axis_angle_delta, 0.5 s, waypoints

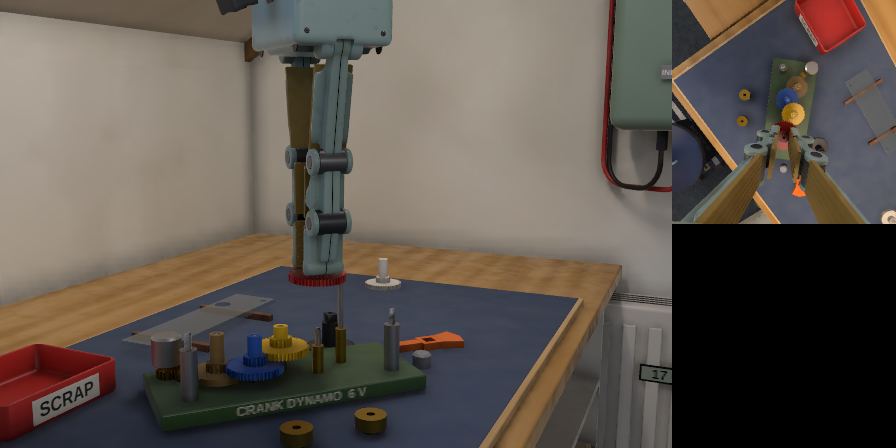R 864 -128 140, 1 0 -100, 75 -66 1, 16. Camera 570 426 259, 44 -88 -16, -89 -45 0

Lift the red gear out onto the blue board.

position: 4.0 -2.6 -0.7; rotation: 0.67 0.74 0.07 0.6; gripper: 0.8
